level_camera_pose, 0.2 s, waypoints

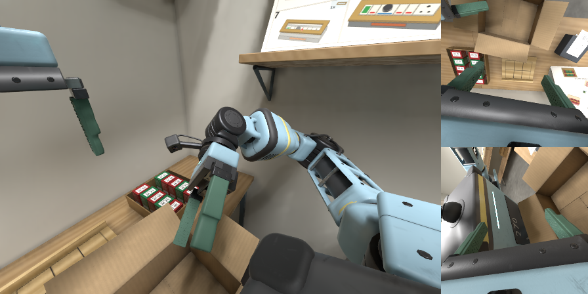R -40 193 122, -24 42 -87, -39 78 49, 110. L -211 86 136, 0 100 0, -66 0 -75, 110. Base. Camera 469, 0 44 90, 100 0 0
R490548281476542413461578549110 L447522284500600500434500425110 B500500500

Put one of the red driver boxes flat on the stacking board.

R490548280475542413462579549110 B504492499
